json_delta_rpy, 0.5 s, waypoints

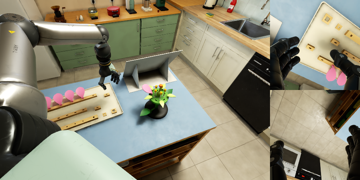R 464 -376 541, 0 0 -100, 0 100 0, 126, tips 0 -75 145, 23 74 147, 0 74 147, -23 74 147. L 513 490 199, -1 -1 -100, -99 10 1, 62, tips 0 40 145, 23 -39 146, 0 -40 147, -23 -39 146. Base. Head 34 48. Camera 122 44 777, 56 37 -74, 55 -83 0

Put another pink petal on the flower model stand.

{"right": {"position": {"x": -0.4, "y": 1.3, "z": 0.3}, "rotation": {"roll": 0.0, "pitch": -0.1, "yaw": 0.0}}, "left": {"position": {"x": -79.5, "y": 176.5, "z": -77.4}, "rotation": {"roll": 0.4, "pitch": -0.1, "yaw": -22.8}, "thumb": {"thumb_x": 0.0, "thumb_y": 0.7, "thumb_z": 0.0}, "index": {"index_x": 0.0, "index_y": -0.5, "index_z": 0.0}, "middle": {"middle_x": 0.0, "middle_y": -0.1, "middle_z": 0.0}, "ring": {"ring_x": 0.0, "ring_y": 0.1, "ring_z": 0.3}}, "head": {"pan": 0.1, "tilt": 0.0}}
